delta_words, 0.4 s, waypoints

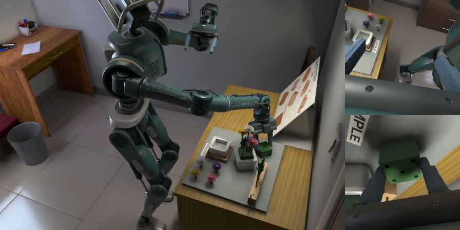R 345 963 966, 10 94 -33, 96 0 29, 54. L 80 617 1252, -32 54 -78, -93 -1 37, 110. Base. Camera 1026, -4 62 78, 100 6 0

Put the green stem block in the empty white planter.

R left 20 up 50 away 10 ccw 6 close 3
